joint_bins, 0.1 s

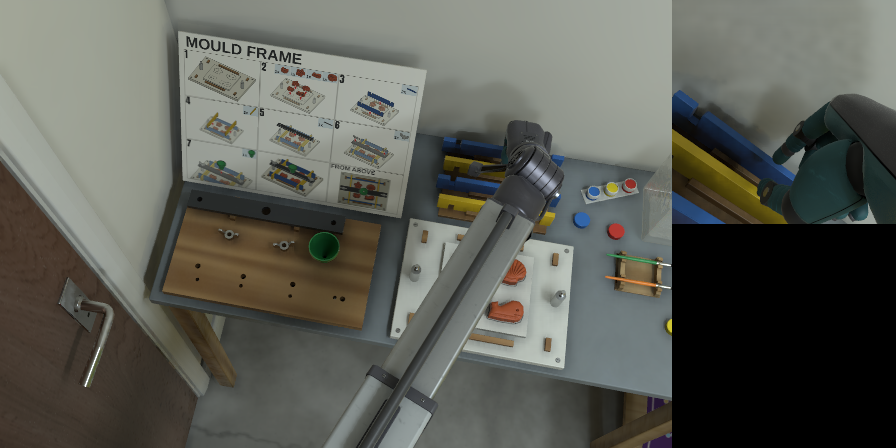R joints 22 82 293 21 -43 -32, 893 -269 63, 11 0 -99, 99 -1 11, 0, tips 21 37 122, 21 70 123, 4 34 101, -8 27 70, -17 29 63. Torso joints 672. Base. Camera 165 -93 1318, 40 8 -92, 18 -98 -1

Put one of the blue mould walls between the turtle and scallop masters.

127 128 133 128 129 129 0 128 128 128 128 128 128 128 126 125 128 128 128 128 128 128 128 128 128 128
